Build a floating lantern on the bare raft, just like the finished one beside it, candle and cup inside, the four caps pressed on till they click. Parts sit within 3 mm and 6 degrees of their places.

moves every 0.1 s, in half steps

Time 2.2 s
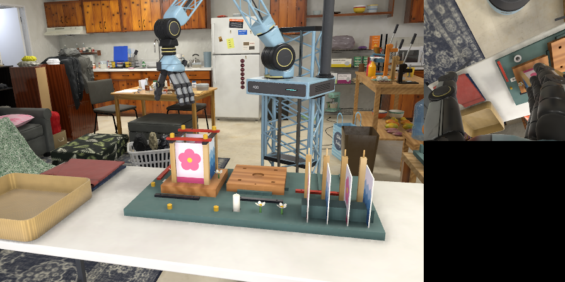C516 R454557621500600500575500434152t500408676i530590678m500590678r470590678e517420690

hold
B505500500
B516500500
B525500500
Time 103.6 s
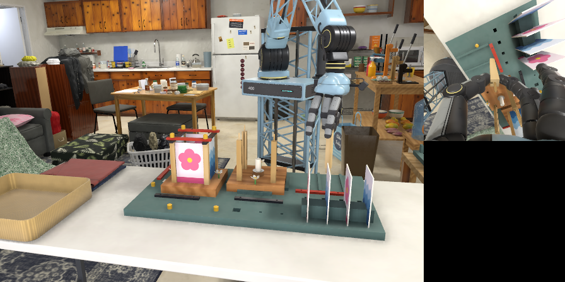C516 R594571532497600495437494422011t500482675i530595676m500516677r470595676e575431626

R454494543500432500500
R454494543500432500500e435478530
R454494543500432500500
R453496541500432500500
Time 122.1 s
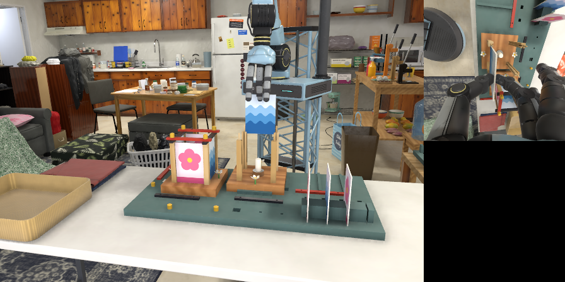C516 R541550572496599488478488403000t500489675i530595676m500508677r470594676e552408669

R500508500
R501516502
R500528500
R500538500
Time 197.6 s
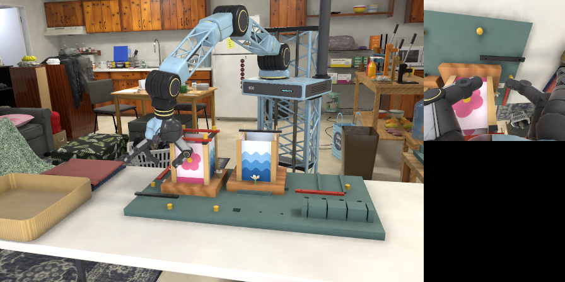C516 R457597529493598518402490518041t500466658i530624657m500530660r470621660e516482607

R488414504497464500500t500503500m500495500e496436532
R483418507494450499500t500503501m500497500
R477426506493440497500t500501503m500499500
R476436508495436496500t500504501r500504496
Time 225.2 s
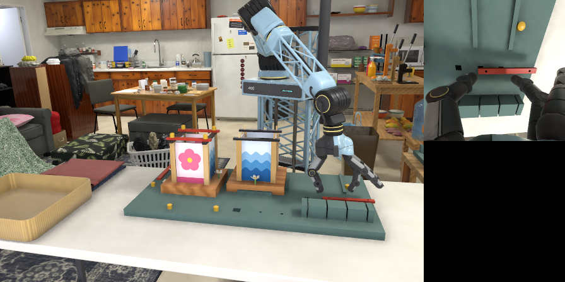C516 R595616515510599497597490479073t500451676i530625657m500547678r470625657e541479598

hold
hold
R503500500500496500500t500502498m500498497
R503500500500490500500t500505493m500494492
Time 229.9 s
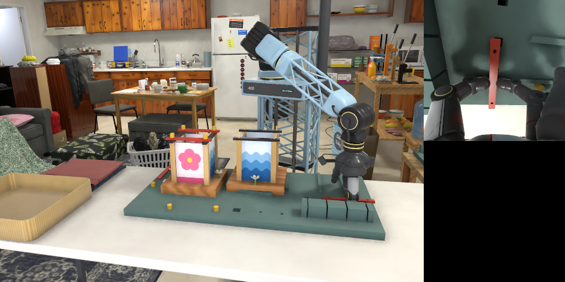C516 R606628514502600506519493598010t500480657i530621660m500513659r470620661e543504590

R500494500i500492506r500492506
R500486500
R500476500t500503499i500493505r500495503
R500470500t500503499i500495504m500494498r500496503e492484506
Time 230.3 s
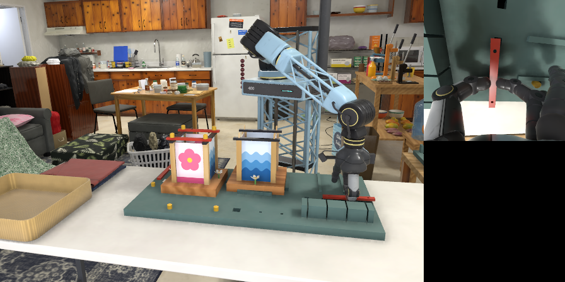C516 R606625514502600506519493598009t500481658i530613666m500513660r470612666e543502590

R500476500t500504498i500494504m500493497r500495503e492488506
R500486500i500493504m500492496r500494504e495494504
Rt500506498i500494503m500491496r500493504
Rt500506497i500493504m500491495r500493504
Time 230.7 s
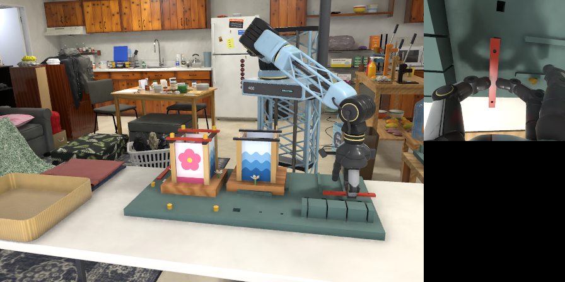C516 R606622514502600506519493598008t500481658i530605671m500513660r470606671e542500591

Rt500507497i500493504m500490495r500492504
Ri500493504m500489494r500493504
R500496500i500494503r500494503
R500486500
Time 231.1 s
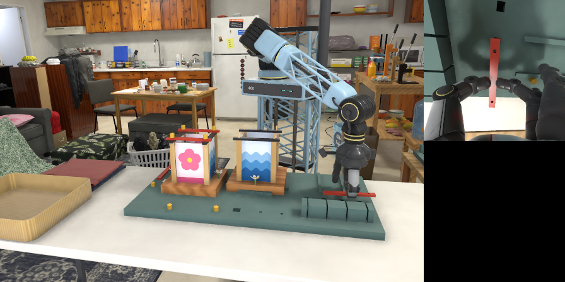C516 R606621514502600507519493598008t500481658i530598675m500513660r470598675e542500591

R498472501i500497502r500497501
R494458505500502500500
R486446508500508500500
R468438518500518500500
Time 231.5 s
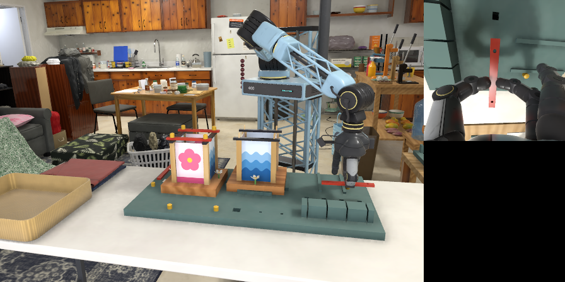C516 R605613515502600506522494597008t500481658i530596676m500513660r470595676e540494593

R448430527500528500500
R429424539500538500500e435424550
R415420546500546500500
R407420552502552499500
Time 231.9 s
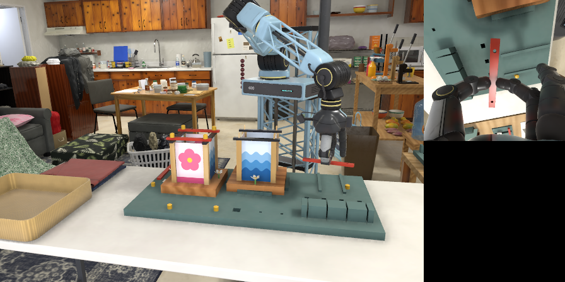C516 R590597522503600504547495588008t500481658i530596676m500513660r470595676e528477604

R405420553502552499500
R404424552500552500500
R404428552500554500500e452422584
R405434553502554499500
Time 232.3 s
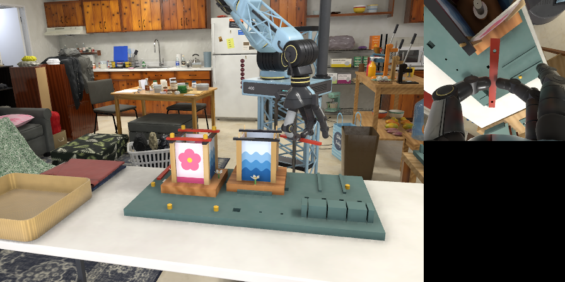C516 R568579536505600501581495558008t500481658i530596676m500513660r470595676e516457622

R404442555503552500500
R404454552503552500500
R407464552500554500500
R404476552500554500500
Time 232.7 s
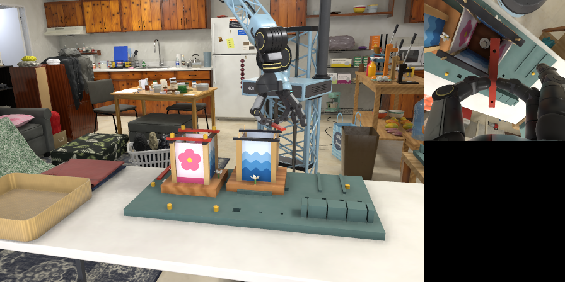C516 R547570547505600498598496521008t500481659i530596676m500512660r470595676e511442640

R405484553501552502500e484460563
R413492548501548502500
R423500543503542500500
R439506534503534500500
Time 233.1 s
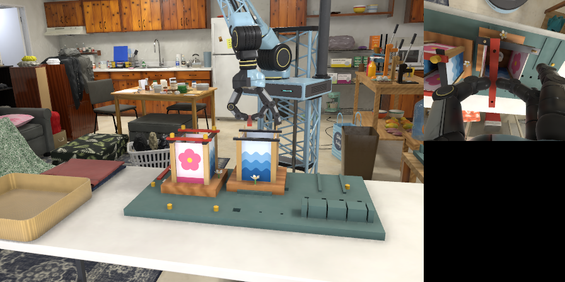C516 R529569558504600498599496487008t500481659i530596676m500512660r470595676e509435652

R456512524500524500500
R473520514500514500500
R489522508501506502500
R497522502
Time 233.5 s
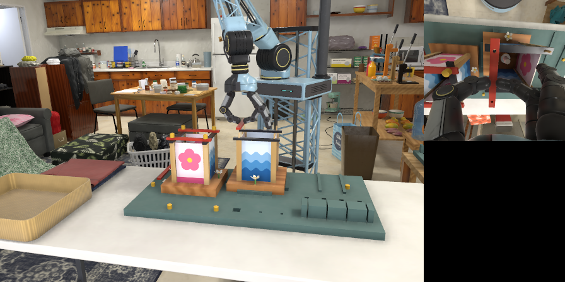C516 R524573561504600497597496477008t500481659i530596676m500512660r470595676e508434654

R500516500
R500508500
hold
hold
hold
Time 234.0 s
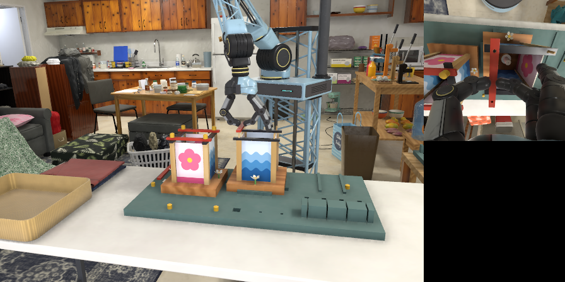C516 R524575561503600497597496477008t500481659i530596676m500512660r470595676e507435653

R498504501500502500500
R500508500
R500510500
R500512500
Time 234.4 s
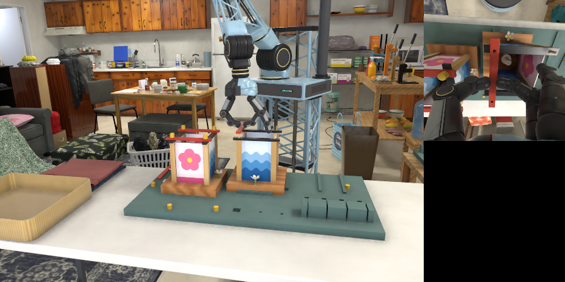C516 R524576561503600498597496476008t500481659i530596676m500512660r470595676e507436652

R500510500
R500506500
hold
hold
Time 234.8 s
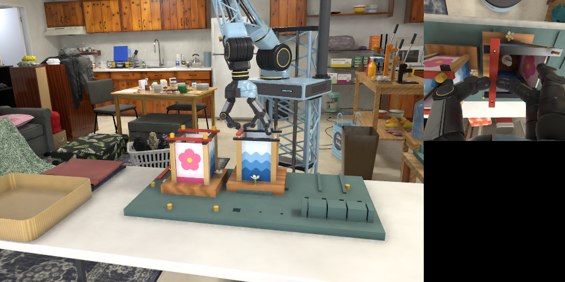C516 R524578561503600497597496476008t500481659i530596676m500512660r470595676e507436651

R500500500
hold
R500502500
R500508500
R500514500
R500512500
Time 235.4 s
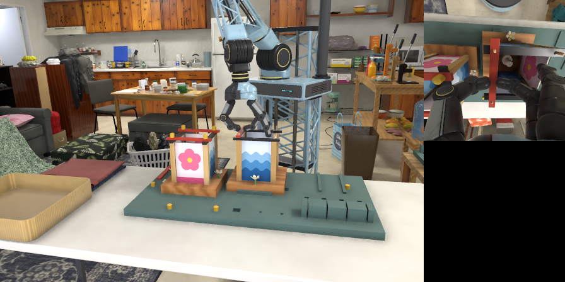C516 R524580560503600497597496476008t500481659i530596676m500512660r470595676e507437651

R501508502t500506497m500492496r500499500
Rt500502499m500497499r500499500
Rt500499500m500501500r500501500
Rr500501500
Rt500498500
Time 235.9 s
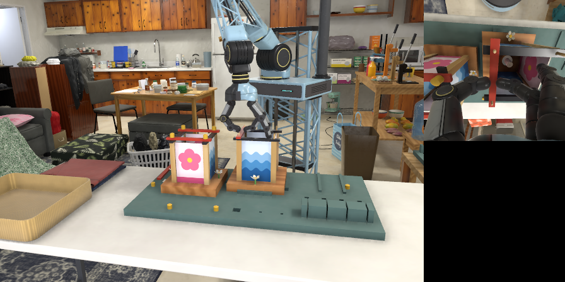C516 R524580561503600497597496476009t500481658i530596676m500513660r470596676e507437650

Rt500498500m500502500
Rt500496500m500504500
Rt500494500i500510495m500508500r500509495
Rt500493500i500517490m500510500r500517491
Rt500496500i500521487m500507500r500517490
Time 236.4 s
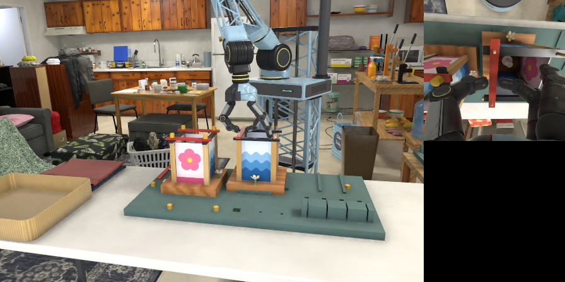C516 R524581561503600497597496476022t500475658i530604672m500520660r470603672e507438650

Ri500518487r500515490
Ri500512491r500513490
hold
Ri500505496r500507495
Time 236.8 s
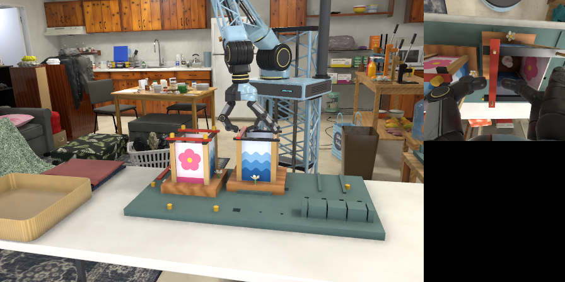C516 R524581561503600497597496476027t500473658i530620662m500524660r470619661e507438650

Rt500501500i500504496r500504497
hold
Ri500503497
Ri500503497r500501499
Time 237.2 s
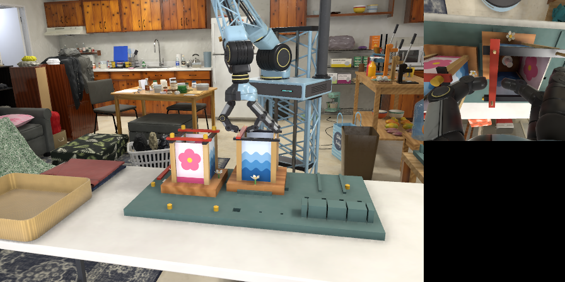C516 R524581561503600497597496476027t500474658i530621660m500524660r470623658e507438650

hold
R498496501t500499500m500501500
R497482502500504500500i500503497
R493468507499510498500
R484462516499522498500
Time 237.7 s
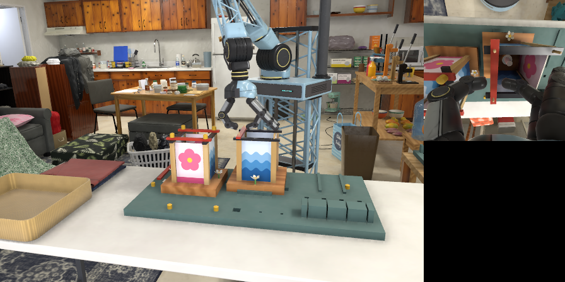C516 R523577561504600497596496473028t500473658i530620661m500525661r470623659e507435653

R474462526502536499500i500503497
R464466536502550499500
R456472542500558500500i500503497
R451478545500564500500i500503497
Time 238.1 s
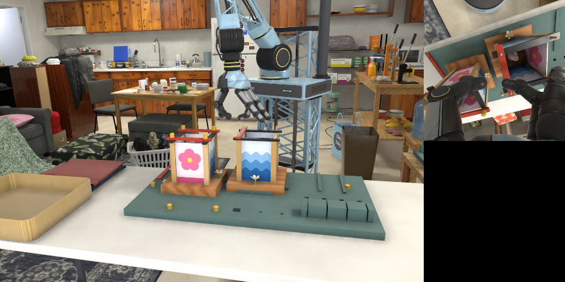C516 R516570569503600496581495441028t500473658i530618663m500525661r470623659e513427661

R450482543500566497500i500503497e519472536
R449488539500568497500i500503497e517478530
R446492539500568500500i500504496e519480523
R447496536500566500500
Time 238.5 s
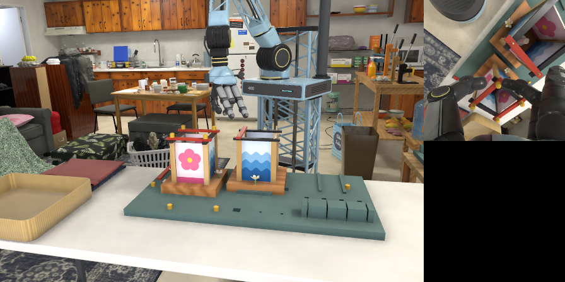C516 R506567577502600494546494411028t500473658i530616665m500525661r470623659e517421668

R447500533500566500500i500506495
R445506533500566500500
R446512531500566500500
R444516528500566500500i500505496
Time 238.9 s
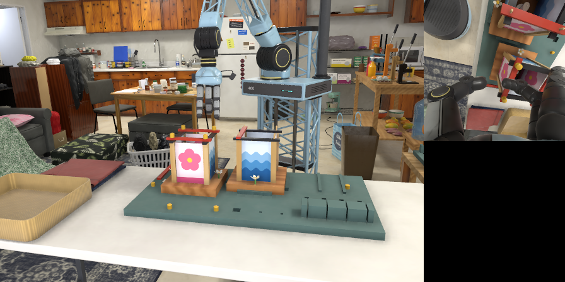C516 R493568585499600493490493401028t500473658i530618663m500525661r470623659e520419669

R443522527500568500500i500505496
R442530525501568502500i500505496
R439536522501566502500i500504496
R440544519501566502500i500503497
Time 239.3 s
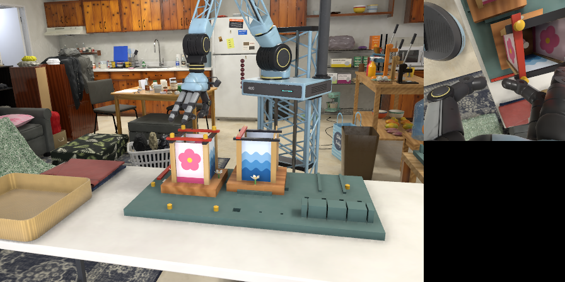C516 R480574590496600495442494419028t500473658i530622659m500525661r470623659e519421665

R440554519498566501500
R440562516500566503500
R438566513500566503500
R437572511501566502500
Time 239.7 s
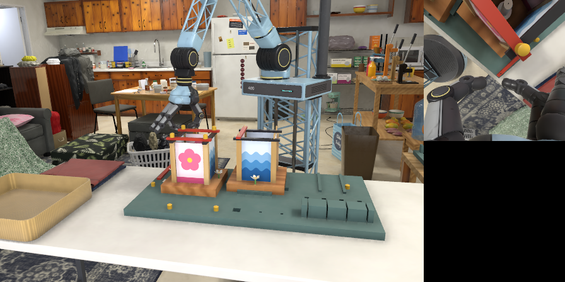C516 R466587594494600497409494458028t500473658i530624657m500525661r470623659e514429655

R435576510501566502500
R440576506500562503500
R446576504500554503500e467560455
R456572504500542503500
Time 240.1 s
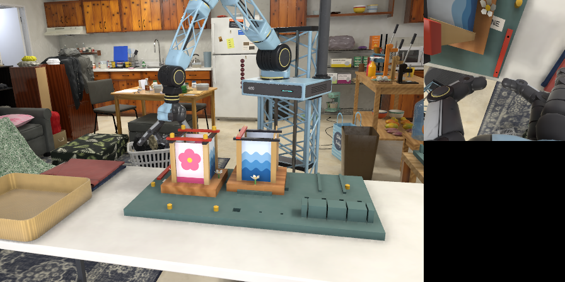C516 R453604596494600501400494505028t500473658i530625657m500525661r470623659e507442644

R468566503500532503500
R483558500500518503500
R493548500498508501500
R496532501498502501500
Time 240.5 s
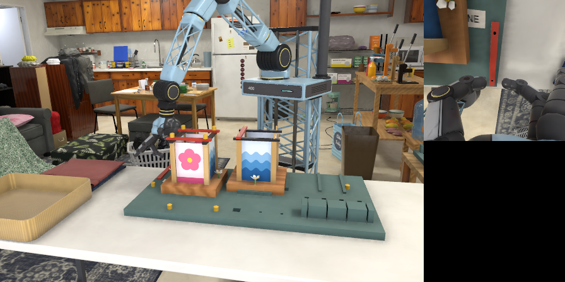C516 R448617596494600502403494521028t500473658i530625657m500525661r470623659e502452638

R500520500
R502508499
hold
hold
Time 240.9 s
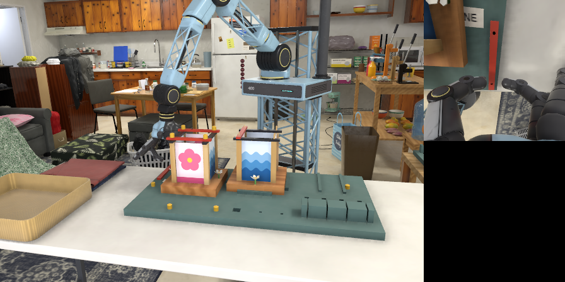C516 R448620596493600501402493521028t500473658i530625657m500525661r470623659e501454637

hold
R503508500
R503516500
R501526502
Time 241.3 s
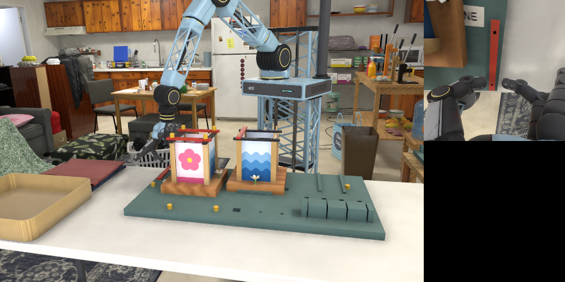C516 R448621597493600501402493521028t500473658i530625657m500525661r470623659e501455636

R501534502
R500532500498500501500
R500522500
R500512500
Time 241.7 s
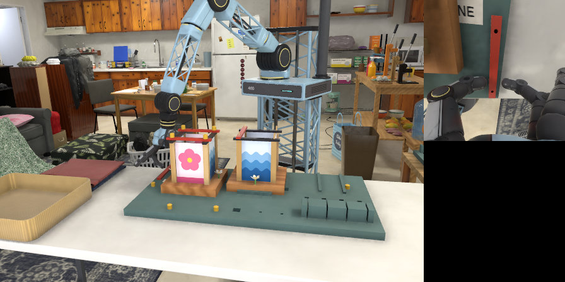C516 R448628597493600501402493521028t500473658i530625657m500525661r470623659e499459634

R500506500
hold
Rt500502500m500498500
Rt500505500m500494499
hold
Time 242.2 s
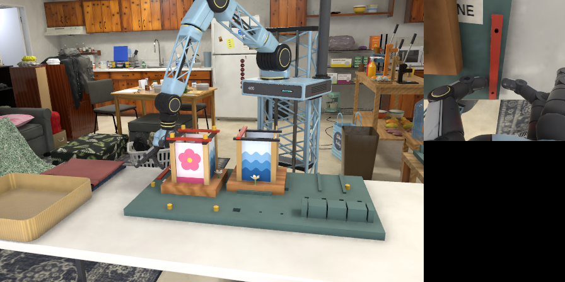C516 R448628597493600501402493521025t500475658i530625657m500523660r470623659e498460634

Rt500504500m500495500
Rt500503500m500495500
Rt500503500m500495500
Rt500503500m500495500
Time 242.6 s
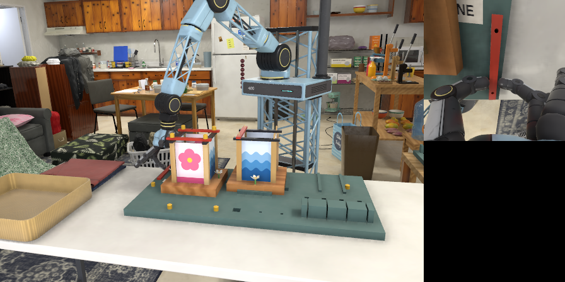C516 R448628597493600501403493521014t500479658i530625657m500516660r470623659e498460634

Rt500504500m500495500
Rt500499500m500499500
Rt500501499i500498501m500497498r500501499
Rt500502498i500494505m500496497r500498501
R502494499t500504498i500493506m500495497r500497503
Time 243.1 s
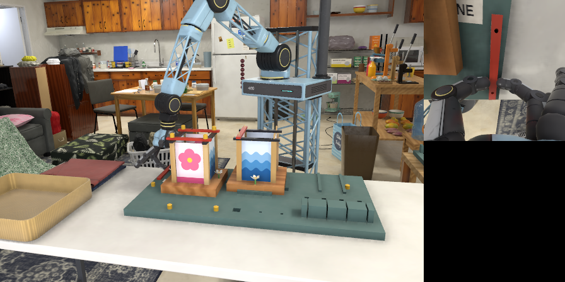C516 R448628597493600501403493521011t500480658i530622659m500514660r470621660e498460634

R500486500m500495498r500497503
R500478500i500493505r500499501
R501472502i500492505m500495498r500498502
R501476502t500504499i500492505m500494498r500497502
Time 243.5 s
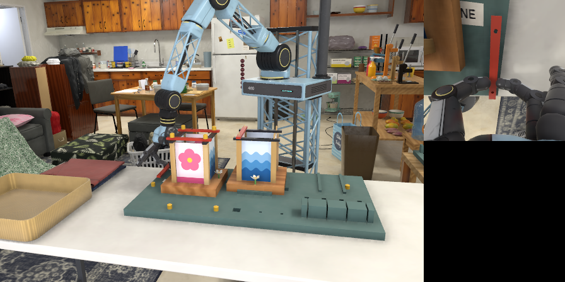C516 R448624597493600500403493521009t500481658i530613665m500513659r470617664e500457635

R500484500t500505498i500493504m500493497r500497503
Ri500494504m500492497r500496503
Rt500506497i500494504m500491496r500494504
Rt500507497i500494504m500490495r500495503
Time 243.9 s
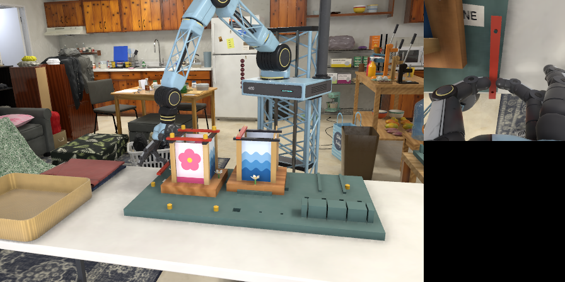C516 R448622597493600501403493521008t500481658i530606670m500513660r470611668e501455636

Ri500493504r500498501
R500496500i500492504r500502499
R500478500
R500458500
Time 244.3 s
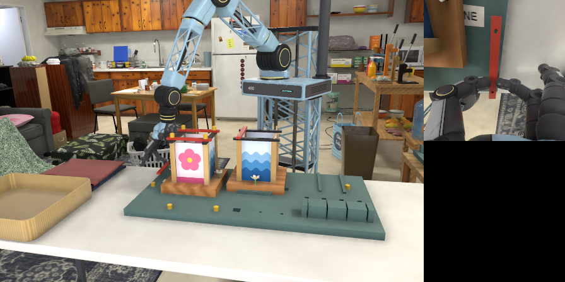C516 R448621597493600501403493521008t500481658i530598674m500513660r470605672e501454637

R500436500i500497501r500502498
R500420500
R500406500
R503400500e531442539
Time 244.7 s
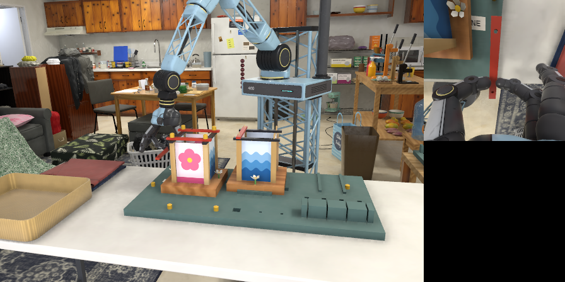C516 R448603597492600500403492521008t500481658i530594676m500513660r470603674e507443642

R506398498502496499500
R509398496502490499500
R525406487502478499500
R542416480502464499500
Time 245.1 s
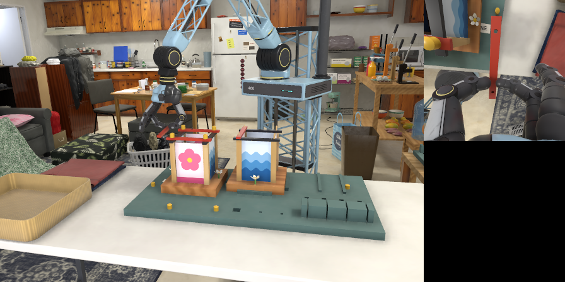C516 R451581595492600500401492512008t500481658i530594676m500513660r470602674e516430651

R558434471502450499500
R568450468502440499500
R576472465500434497500
R578490464499432498500
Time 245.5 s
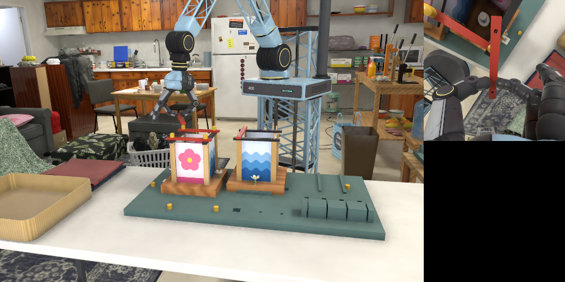C516 R466570588493600497405493469008t500481658i530594676m500513660r470602674e523423657

R576504465499434498500
R576508462500434497500
R577508464502432499500
R578504464502432499500
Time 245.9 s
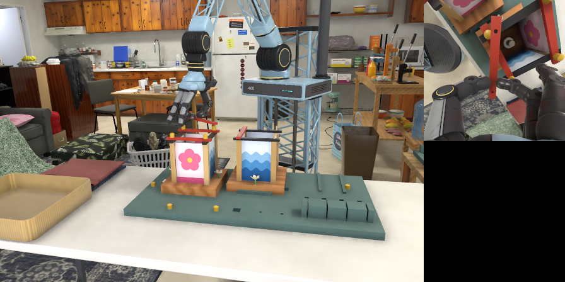C516 R483571580495600495433493426008t500481658i530594676m500513660r470602674e524422658

R579500463500434497500e491502501
R577500464499434498500e490504500
R576500465499434498500e494506495
R579500463502434499500e493510490
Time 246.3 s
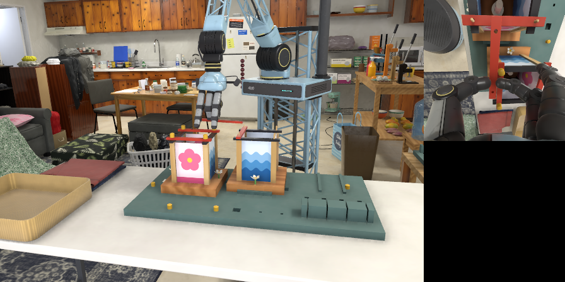C516 R498571573498600494472493404008t500481658i530594676m500513660r470602674e523423657

R578498461502432499500e492512489
R576496462499432498500
R578492464499434498500
R578492464500434500500
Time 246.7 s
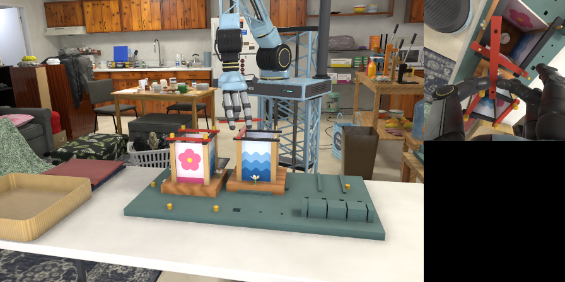C516 R517570563502600494530494405008t500481658i530594676m500513660r470602674e522425654

R579494463502434499500
R576494462502434499500
R576494462500432500500
R578496464500434500500
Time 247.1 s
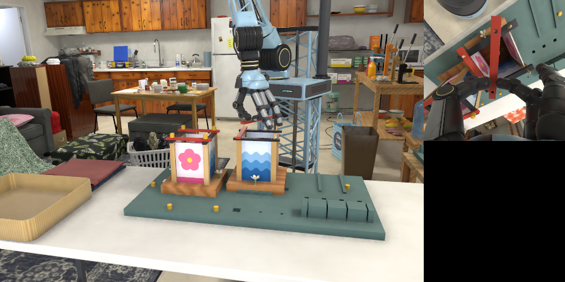C516 R534569555504600497573495432008t500481658i530594676m500513660r470602674e521429648

R573498465500440500500
R565502470500444500500
R551506475500456500500
R537510483500470500500
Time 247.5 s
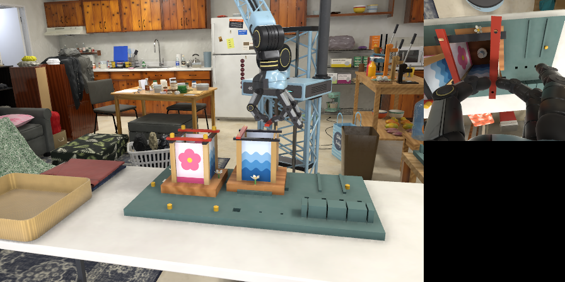C516 R548569548504600499595496468008t500481658i530594676m500513660r470602674e521435641

R522516489499482498500
R511520495499492498500e489516485
R502520499e492512489
R500516500e497508492
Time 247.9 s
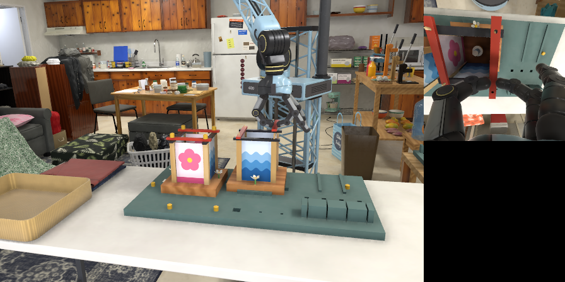C516 R551573546505600499597495476008t500481658i530594676m500513660r470602674e520438637

R501508502e499504498
Re500502500
hold
R500500500500498500500
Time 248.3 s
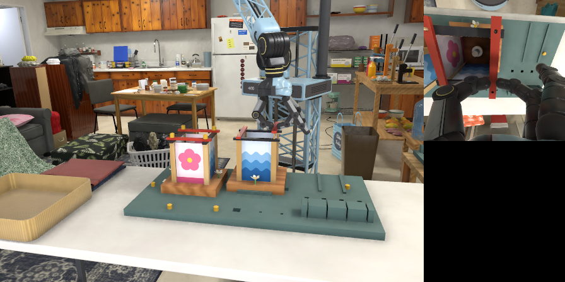C516 R552574546505600499597495476008t500481658i530594676m500513660r470602674e520439637

R500500500
hold
hold
R498502501503500500500
